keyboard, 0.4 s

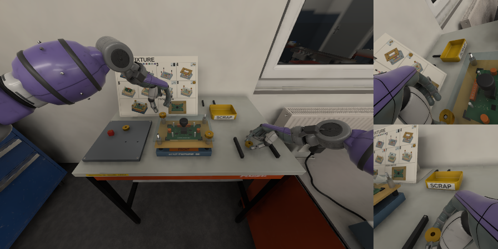R 256 384 334, -67 74 -9, -13 0 99, 12, tips 14 28 124, 15 65 125, 7 45 63, -10 42 56. L -99 262 418, 0 100 0, -64 0 -77, 37, tips 15 -20 125, 24 -73 125, 6 -72 125, -10 -40 66. Base. Head 0 40. Camera 408, 0 65 76, 100 0 0

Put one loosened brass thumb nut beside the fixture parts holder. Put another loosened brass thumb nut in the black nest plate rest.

R> f9 j2 x12
